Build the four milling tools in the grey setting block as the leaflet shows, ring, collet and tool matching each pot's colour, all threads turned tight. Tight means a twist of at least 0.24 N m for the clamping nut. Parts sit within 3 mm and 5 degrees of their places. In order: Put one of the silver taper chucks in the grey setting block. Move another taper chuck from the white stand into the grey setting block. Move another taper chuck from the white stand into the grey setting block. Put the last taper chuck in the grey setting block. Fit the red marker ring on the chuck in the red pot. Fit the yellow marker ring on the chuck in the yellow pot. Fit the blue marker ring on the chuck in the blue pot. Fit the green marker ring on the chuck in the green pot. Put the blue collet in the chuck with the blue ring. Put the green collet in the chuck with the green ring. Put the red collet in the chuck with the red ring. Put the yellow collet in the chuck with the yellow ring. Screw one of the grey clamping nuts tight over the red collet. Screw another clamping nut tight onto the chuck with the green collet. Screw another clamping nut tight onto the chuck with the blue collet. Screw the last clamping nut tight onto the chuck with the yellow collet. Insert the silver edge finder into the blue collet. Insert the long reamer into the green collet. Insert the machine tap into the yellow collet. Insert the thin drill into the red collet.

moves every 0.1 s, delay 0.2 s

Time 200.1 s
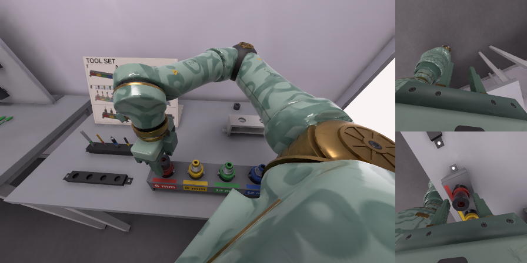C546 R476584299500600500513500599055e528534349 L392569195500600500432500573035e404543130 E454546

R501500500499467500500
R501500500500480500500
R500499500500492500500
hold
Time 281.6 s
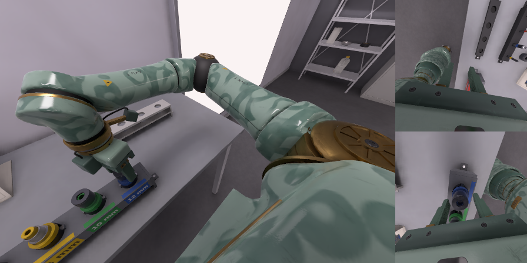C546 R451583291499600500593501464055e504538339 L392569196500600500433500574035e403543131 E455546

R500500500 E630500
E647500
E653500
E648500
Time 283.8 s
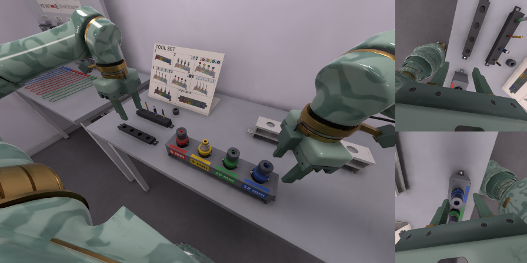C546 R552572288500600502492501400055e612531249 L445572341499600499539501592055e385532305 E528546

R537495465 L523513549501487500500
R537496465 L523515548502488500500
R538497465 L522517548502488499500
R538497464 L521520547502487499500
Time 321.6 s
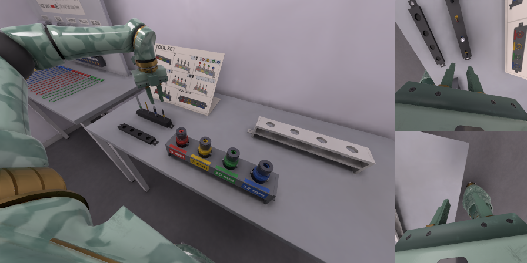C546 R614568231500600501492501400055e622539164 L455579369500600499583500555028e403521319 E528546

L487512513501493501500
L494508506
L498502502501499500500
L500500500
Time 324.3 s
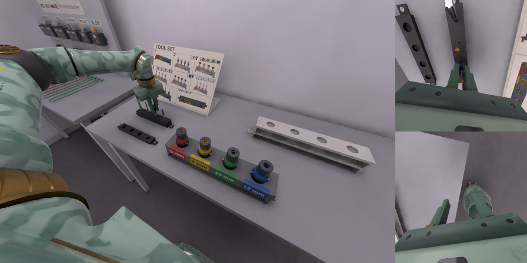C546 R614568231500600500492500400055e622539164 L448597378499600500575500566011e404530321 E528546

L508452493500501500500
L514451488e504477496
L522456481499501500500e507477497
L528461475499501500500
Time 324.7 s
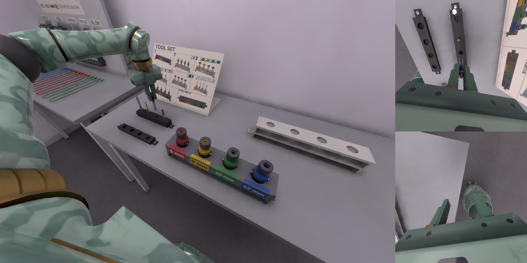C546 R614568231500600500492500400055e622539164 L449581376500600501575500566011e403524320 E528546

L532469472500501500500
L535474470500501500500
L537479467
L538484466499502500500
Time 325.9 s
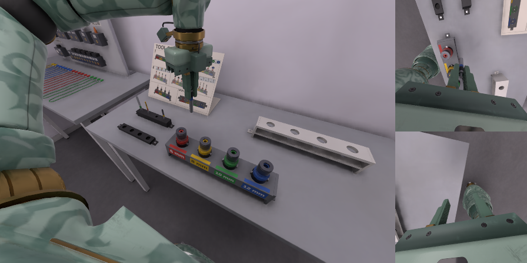C546 R614568231500600500492500400055e622539164 L496555336498600500578501562011e424506323 E528546

L540501464500501499500
L541503464500501499500
L541504464499501499500
L542505465499502499500
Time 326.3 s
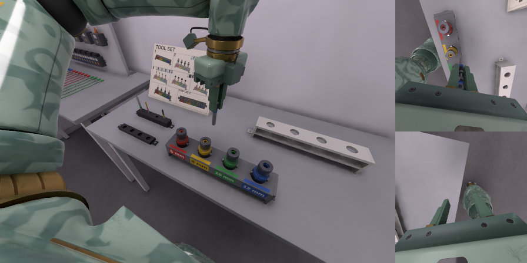C546 R614568231500600500492500400055e622539164 L513555321499600501579500561011e439503325 E528546

L541506465
L540506464
L537506467500501499500
L533506471
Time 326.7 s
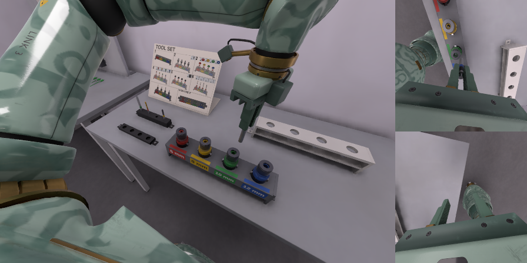C546 R614568231500600500492500400055e622539164 L531558307499600500580501560011e458502323 E528546

L526505478
L518504484
L509502492
hold
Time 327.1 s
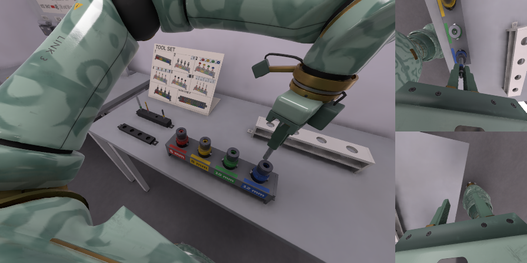C546 R614568231500600500492500400055e622539164 L543560296499600501581501559011e474503319 E528546

hold
hold
L499507500
L499513500
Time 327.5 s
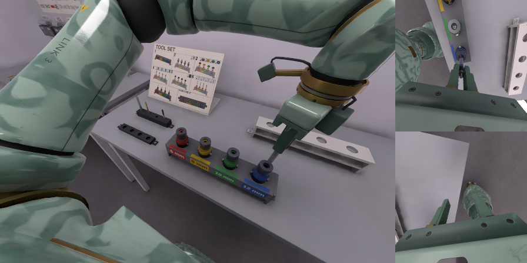C546 R614568231500600500492500400055e622539164 L545560294499600500581500559011e476504318 E528546

L499513500
L499510499
L500507499
L500507499
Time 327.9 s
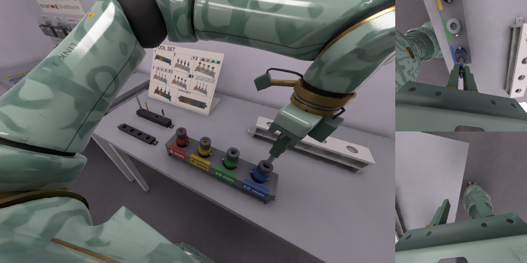C546 R614568231500600500492500400055e622539164 L545565295499600501581500559011e477506319 E528546

L500511500
L500516500
L500517500
L500516500
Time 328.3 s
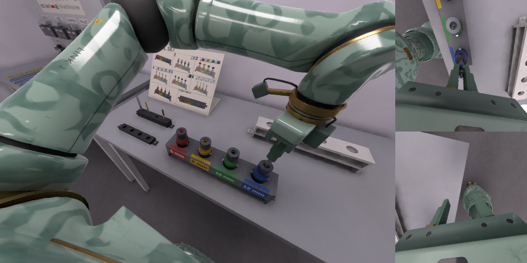C546 R614568231500600500492500400055e622539164 L545570294499600501581500559011e477508320 E528546

L500512499
L500506499
L500502500
hold
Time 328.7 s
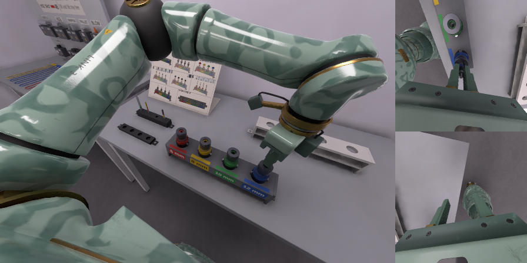C546 R614568231500600500492500400055e622539164 L544575294499600501581500559011e478512321 E528546

hold
L500502500500500500517
hold
hold
hold
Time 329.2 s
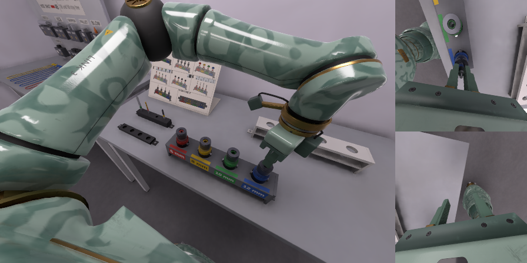C546 R614568231500600500492500400055e622539164 L545576295499600501581500559027e478512321 E528546

hold
hold
L499490500
L498479500500500500497
L495470504
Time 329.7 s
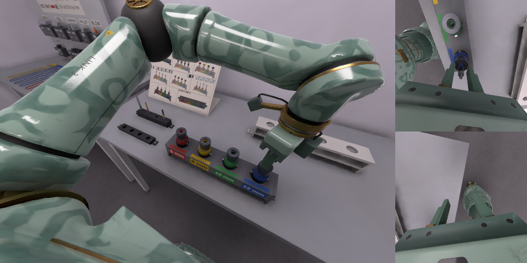C546 R614568231500600500492500400055e622539164 L544576294499600500581500559028e478512321 E528546

L488467509500499500500
L476475519500498500500
L464487529500497500500
L458495533499496500500
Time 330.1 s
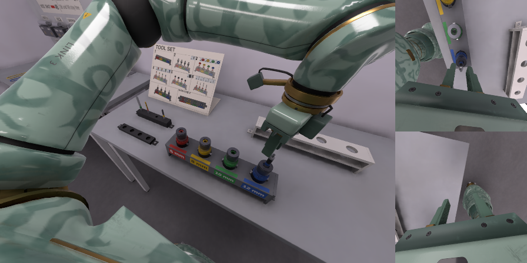C546 R614568231500600501492501400055e622539164 L541564297500600501580500560025e474506320 E528546

L458499534500496501500
L458500534500496501500
L458501533500496501500
L458503533500496501500
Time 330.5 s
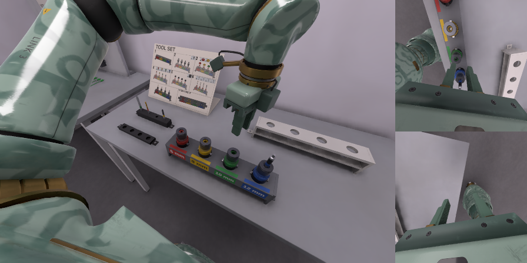C546 R614568231500600501492500400055e622539164 L524562311500600500577500564025e455505325 E528546

L458504534500496501500
L458504534500496500500
L458504534501496500500
L458505534501496501500
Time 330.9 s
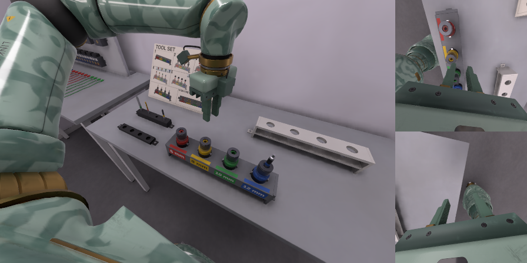C546 R614568231500600501492501400055e622539164 L506563325500600499573500568025e436508326 E528546

L458505534501496501500
L458505534500496501500
L458506533500496501500
L458506534501496501500
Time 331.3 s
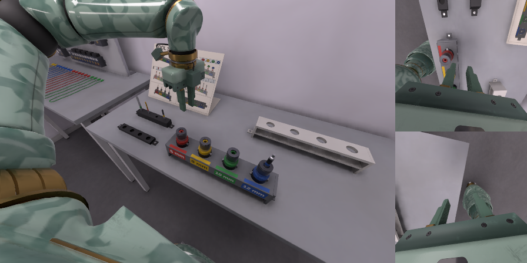C546 R614568231500600501492501400055e622539164 L488565340500600500569500573025e419512324 E528546

L458507534501495501500
L458507534500496501500
L457508534500496501500
L458508534501496501500
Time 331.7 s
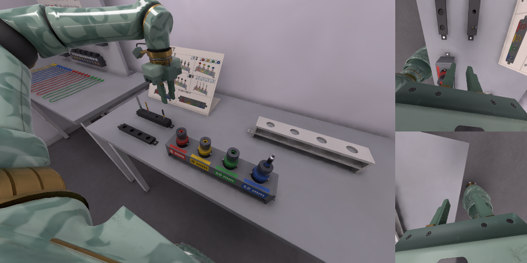C546 R614568231500600501492501400055e622539164 L471567354500600500564500577025e408516320 E528546

L459508534501496501500
L458508534501496501500
L458509534501496501500e497503499
L458510534501496501500e499506501
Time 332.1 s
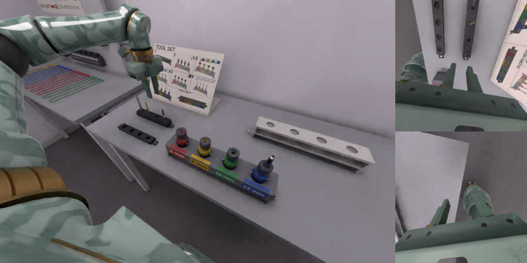C546 R614568231500600501492501400055e622539164 L453571368500600499560501580025e402520318 E528546

L459510533501496501500e502508504
L462511530500496501500
L466511527501497501500
L475511521501497501500
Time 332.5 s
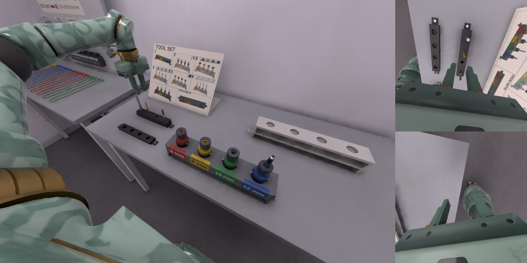C546 R614568231500600501492501400055e622539164 L438574380500600499555501583025e401523318 E528546

L484510513
L492506507
hold
hold
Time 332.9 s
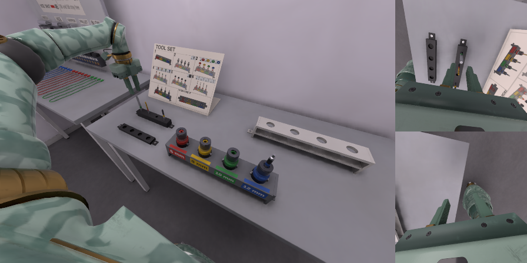C546 R614568231500600500492500400055e622539164 L426579389500600499552501586025e404525321 E528546

hold
hold
L500511499
L500523499
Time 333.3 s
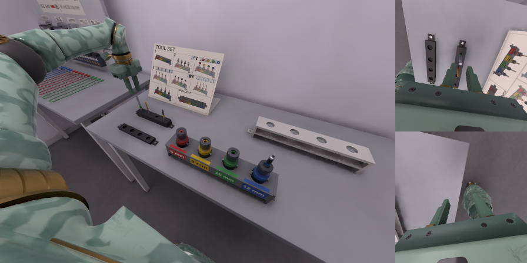C546 R614568231500600500492500400055e622539164 L426580390500600499552501586025e404525321 E528546

L499532499
L499534499
L499530499
L500522499
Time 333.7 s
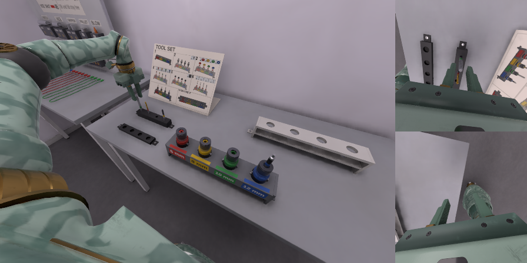C546 R614568231500600500492500400055e622539164 L426588390499600499552501585025e404529321 E528546

L500513499
L500506500
L500502500
hold
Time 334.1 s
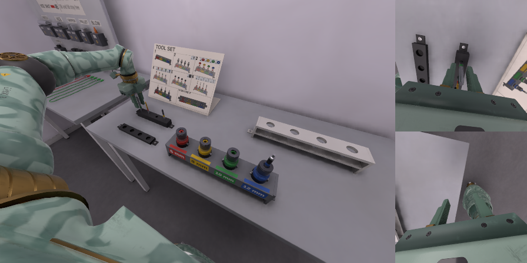C546 R614568231500600500492500400055e622539164 L426598389499600499552501585025e403533322 E528546

hold
L500499500501500500475
hold
hold
hold
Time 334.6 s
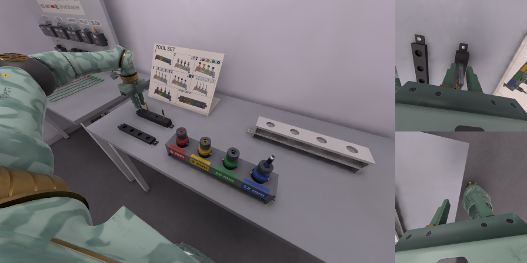C546 R614568231500600500492500400055e622539164 L426599390500600500552500585024e403533322 E528546

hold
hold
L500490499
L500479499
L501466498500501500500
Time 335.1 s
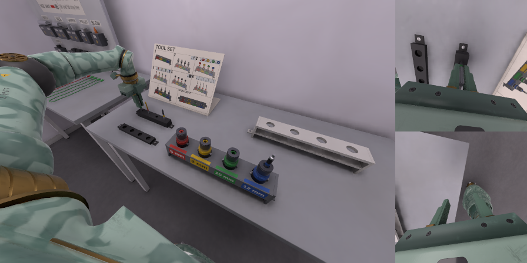C546 R614568231500600500492500400055e622539164 L426599390500600500552500585009e403533322 E528546

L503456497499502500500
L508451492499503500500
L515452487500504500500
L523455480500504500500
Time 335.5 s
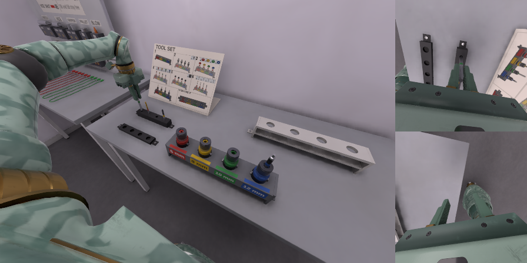C546 R614568231500600500492500400055e622539164 L427586389500600500553500585010e402528320 E528546

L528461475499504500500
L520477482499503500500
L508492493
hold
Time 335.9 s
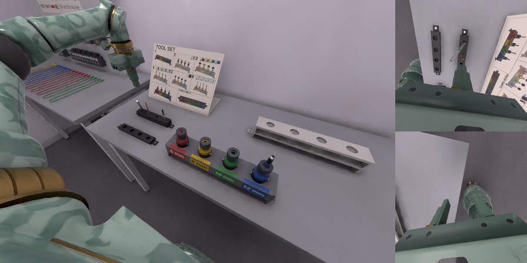C546 R614568231500600500492500400055e622539164 L435567382500600501558499582000e401521318 E528546

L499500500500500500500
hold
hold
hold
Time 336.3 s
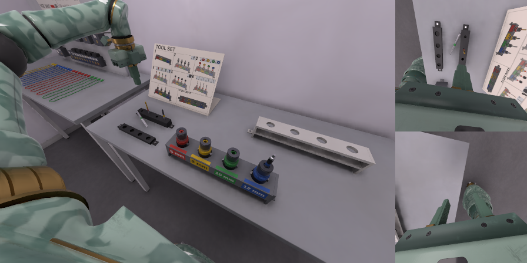C546 R614568231500600500492500400055e622539164 L437565380500600500559500581000e401520317 E528546

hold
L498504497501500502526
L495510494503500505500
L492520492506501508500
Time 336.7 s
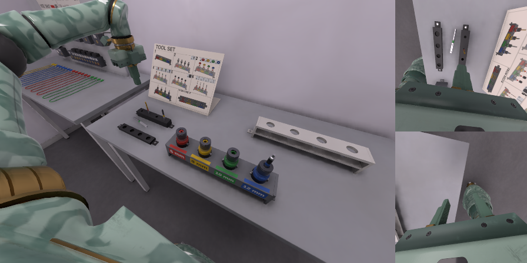C546 R614568231500600500492500400055e622539164 L437565380500600501559500581000e401520317 E528546

L490529492508501510500
L490535491509501511500
L490536491509501512500
L490537492509501512500
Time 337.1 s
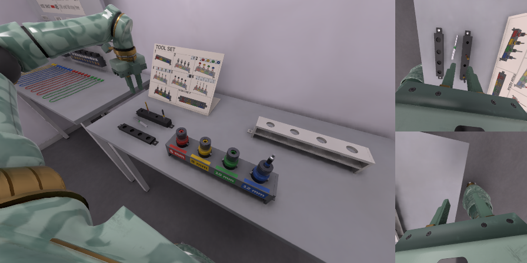C546 R614568231500600500492500400055e622539164 L435571378491599507559500580026e396524315 E528546

L491537493509501512500
L492535494508501511500
L494531496508501510500
L496524498506501508500
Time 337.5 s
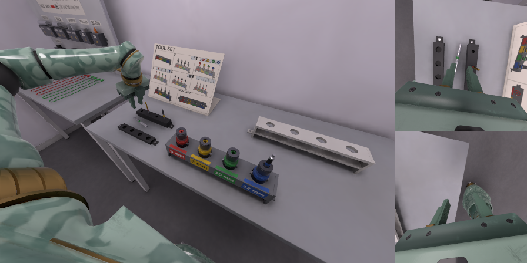C546 R614568231500600500492500400055e622539164 L431587374474594520560500580026e393530313 E528546

L498516499504501505500
L499507499502500503500
hold
hold
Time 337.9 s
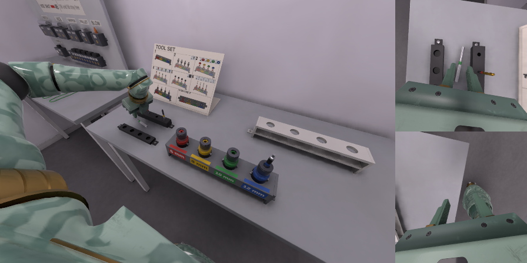C546 R614568231500600500492500400055e622539164 L428599373462587530561500579026e394533314 E528546

L500500500
hold
L500502500
L500507499
L500512499
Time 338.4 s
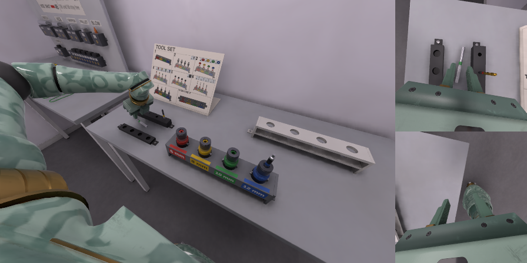C546 R614568231500600500492500400055e622539164 L428600373460586531561500579026e394533315 E528546

L500515500
L500516500500500499500
L500517500
L500515500
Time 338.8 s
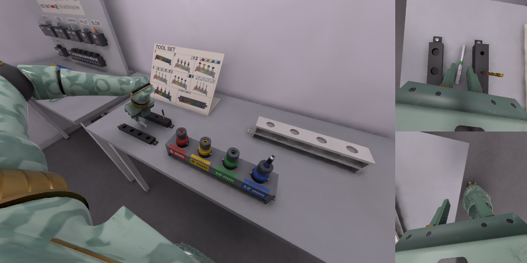C546 R614568231500600500492500400055e622539164 L428605373460586531561500579026e395534316 E528546

L500512499
L499508499
L499504500
L500502500
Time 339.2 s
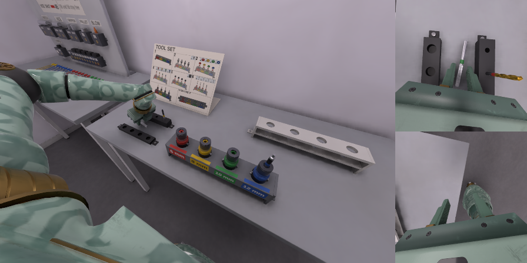C546 R614568231500600500492500400055e622539164 L428612373461587531561500579026e396536317 E528546

hold
hold
L500501499500500500474
hold
hold
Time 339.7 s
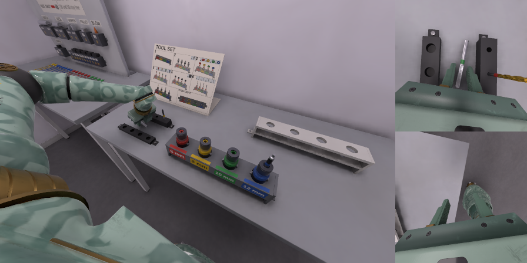C546 R614568231500600501492501400055e622539164 L428613373461587531561500579026e396536317 E528546

hold
hold
hold
L500491500
L501481499499500499500
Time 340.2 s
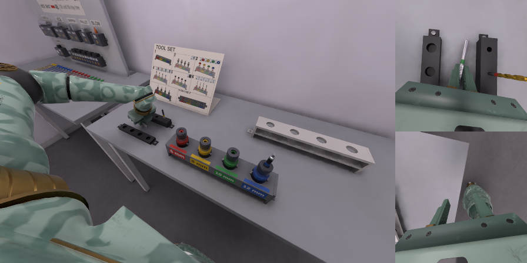C546 R614568231500600500492500400055e622539164 L428613373460586531561500579009e396536317 E528546

L509469494495500494500
L518463487492500489500
L528461480490500487500
L534462475488500486500e501486497
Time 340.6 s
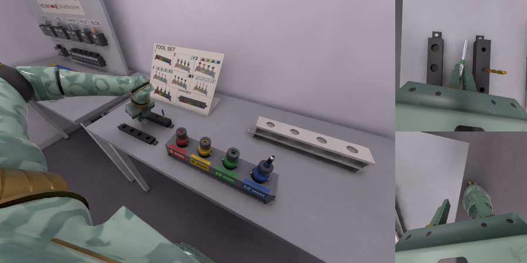C546 R614568231500600500492500400055e622539164 L431603371466590527561500579009e394534315 E528546

L539464473487500485500
L541466471487500485500
L541468470488501485500
L542469470488500484500
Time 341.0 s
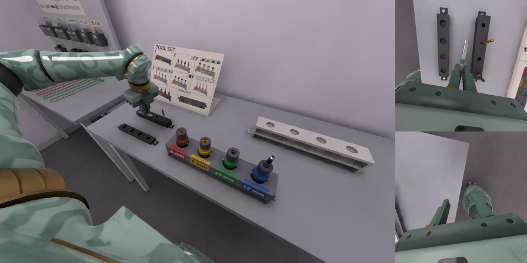C546 R614569232500600500492500400055e622539164 L443590362483598514561500579009e393530314 E528546

L543470469487500484500
L544470468487500484500
L544472469488500485500
L544473469488500484500e510495506
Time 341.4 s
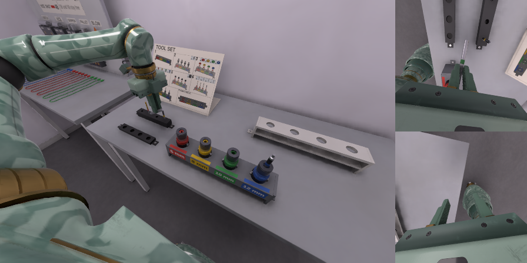C546 R614569232500600500492500400055e622539164 L464575348508600494562500579009e396527315 E528546

L545474468487500484500e509496506
L546474467487500484500e510498507
L546475467488500484500e512499508
L546477466488500484500e513502509
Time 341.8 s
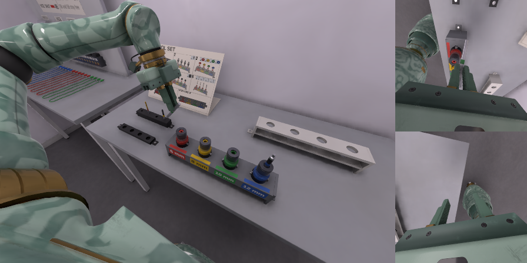C546 R614568231500600500492500400055e622539164 L480565337527594479562500579009e400524318 E528546

L547479466487500484500e515503510
L547482467487500484500e516503510
L548486466487500484500
L547492466488500484500
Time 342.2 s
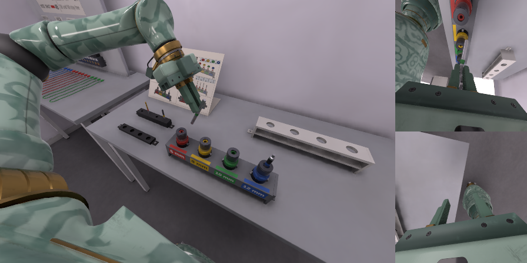C546 R614569232500600500492500400055e622539164 L502555321548579462562500578008e406524322 E528546

L542504470488500485500
L533514476489499486500
L520518485492499489500
L509517492495499493500
